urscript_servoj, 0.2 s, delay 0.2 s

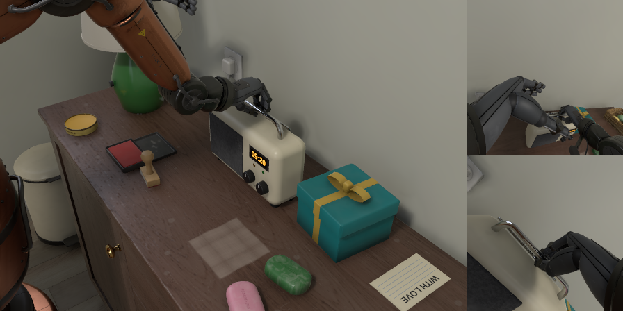R joints 2 57 -11 93 -9 -36 -7, 679 -193 179, 49 3 -87, 87 5 49, 0, tips 13 32 104, 18 41 105, 5 40 103, -10 40 102. L joints 22 44 37 104 -52 -14 72, 586 -28 369, 7 -92 -39, -100 -8 1, 81, tips 13 10 103, 18 -89 104, 3 -89 105, -11 -90 102. Torso joints 212. Camera 140 -912 700, 45 68 -58, 83 -56 -2
servoj([0.0288, 0.9917, -0.1896, 1.6177, -0.1574, -0.6368, -0.1219]) # right
rq_move(255) # right
set_thumb([0.013, 0.032, 0.104]) # right
set_index([0.018, 0.041, 0.105]) # right
set_middle([0.005, 0.040, 0.103]) # right
set_ring([-0.010, 0.040, 0.102]) # right
servoj([0.3816, 0.7728, 0.6473, 1.8178, -0.9055, -0.2472, 1.2600]) # left
rq_move(0) # left
set_thumb([0.013, 0.010, 0.103]) # left
set_index([0.018, -0.089, 0.104]) # left
set_middle([0.003, -0.089, 0.105]) # left
set_ring([-0.011, -0.090, 0.102]) # left
set_torso([0.212])

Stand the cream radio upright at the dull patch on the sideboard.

servoj([0.0212, 0.9775, -0.1920, 1.6295, -0.1509, -0.6355, -0.1260]) # right
set_thumb([0.017, 0.060, 0.089]) # right
set_index([0.016, 0.024, 0.096]) # right
set_middle([0.004, 0.036, 0.100]) # right
set_ring([-0.009, 0.034, 0.100]) # right
servoj([0.3815, 0.7695, 0.6456, 1.8224, -0.9031, -0.2508, 1.2586]) # left
